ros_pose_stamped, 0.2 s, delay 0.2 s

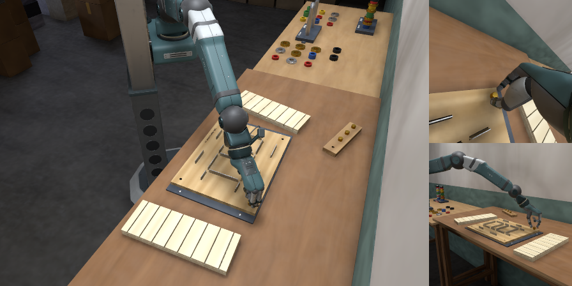R 158 -747 46, 0 0 -100, 11 -99 0, 10, tips 15 29 124, 15 65 126, 7 43 70. Base. Camera -76 -1279 769, 17 73 -66, 97 -23 0
pose: {position: {x: 0.1575, y: -0.7466, z: 0.0459}, orientation: {x: 0.998, y: 0.056, z: -0.001, w: 0.002}}
gripper: {position: 0.0101}
thumb: {thumb_x: 0.0147, thumb_y: 0.0290, thumb_z: 0.1244}
index: {index_x: 0.0151, index_y: 0.0649, index_z: 0.1255}
middle: {middle_x: 0.0067, middle_y: 0.0432, middle_z: 0.0703}
base: {forward: 0.0000, left: 0.0000, turn_left: 0.000}

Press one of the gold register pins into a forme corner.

pose: {position: {x: 0.1605, y: -0.7628, z: 0.0507}, orientation: {x: 0.998, y: 0.056, z: -0.001, w: 0.002}}
gripper: {position: 0.0099}
thumb: {thumb_x: 0.0148, thumb_y: 0.0287, thumb_z: 0.1245}
index: {index_x: 0.0149, index_y: 0.0640, index_z: 0.1255}
middle: {middle_x: 0.0057, middle_y: 0.0428, middle_z: 0.0740}
